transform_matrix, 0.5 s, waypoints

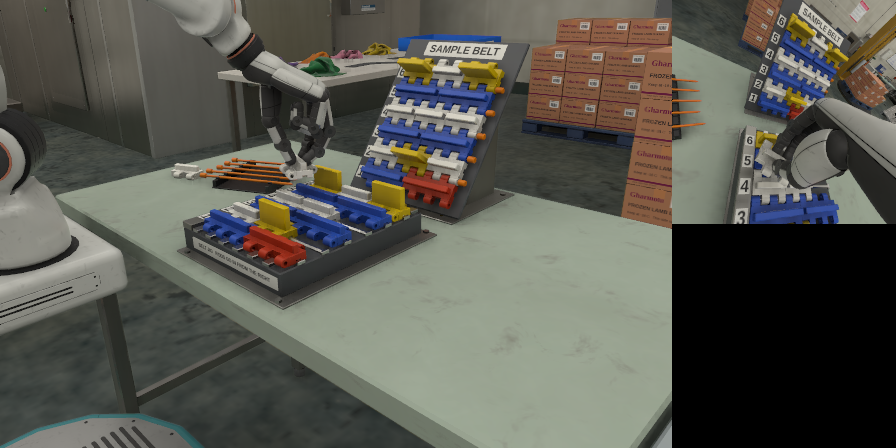R 486 -217 133, 2 1 -100, 92 -40 1, 6, tips 21 53 176, 34 80 178, 9 81 177, -14 60 80, -31 60 72. Base. Camera -164 -1003 402, 64 68 -37, 72 -69 -3
matrix: 0.400 0.916 0.019 0.486 0.916 -0.400 0.009 -0.217 0.016 0.014 -1.000 0.133; gripper: 0.006; thumb: 0.021 0.053 0.176; index: 0.034 0.080 0.178; middle: 0.009 0.081 0.177; ring: -0.014 0.060 0.080; little: -0.031 0.060 0.072
base: 0.000 0.000 0.000

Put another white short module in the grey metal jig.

matrix: 0.029 0.999 0.029 0.458 1.000 -0.029 0.005 -0.364 0.006 0.029 -1.000 0.129; gripper: 0.000; thumb: 0.023 0.070 0.170; index: 0.032 0.072 0.175; middle: 0.008 0.073 0.174; ring: -0.015 0.060 0.079; little: -0.031 0.059 0.072
